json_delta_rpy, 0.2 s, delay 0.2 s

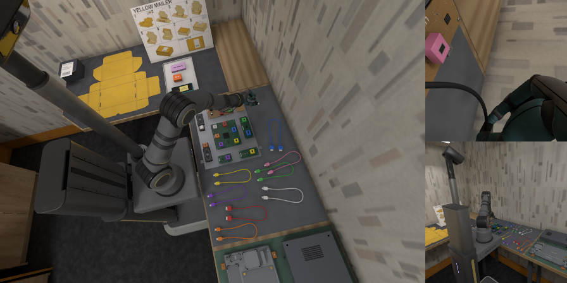R 539 290 67, 63 -26 -73, 51 85 14, 5, tips 13 26 104, 14 49 106, 5 37 55. Base. Camera 307 -238 903, -2 41 -91, 97 -22 -12

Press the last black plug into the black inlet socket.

{"arm": {"position": {"x": -9.7, "y": 3.7, "z": 17.1}, "rotation": {"roll": 5.6, "pitch": -0.8, "yaw": -6.1}, "grip": 0.00}}
